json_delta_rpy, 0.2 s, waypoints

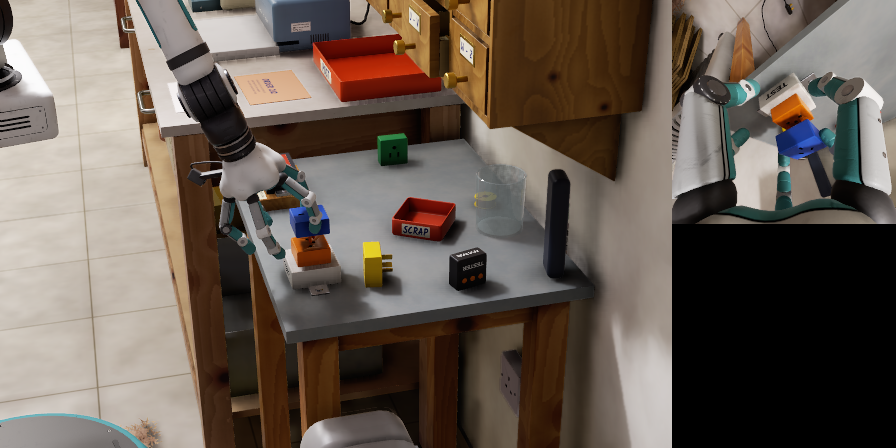R 440 -360 89, 38 -7 -92, 91 -17 38, 97, tips 0 -56 146, 54 -17 147, 33 46 147, -33 45 147, -54 -17 147. Base. Camera -78 -1810 872, 35 82 -45, 92 -40 -3

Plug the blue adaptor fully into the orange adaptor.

{"arm": {"position": {"x": 0.5, "y": 0.5, "z": -4.0}, "rotation": {"roll": -0.2, "pitch": -0.9, "yaw": 0.0}, "grip": 0.59, "thumb": {"thumb_x": 0.0, "thumb_y": 0.1, "thumb_z": 0.4}, "index": {"index_x": 0.3, "index_y": -0.2, "index_z": 0.0}, "middle": {"middle_x": -3.1, "middle_y": -1.1, "middle_z": 0.8}, "ring": {"ring_x": 2.6, "ring_y": -0.5, "ring_z": -0.3}, "little": {"little_x": -0.3, "little_y": -0.2, "little_z": 0.0}}, "base": {"forward": 0.1, "left": 0.0, "turn_left": 0.0}}
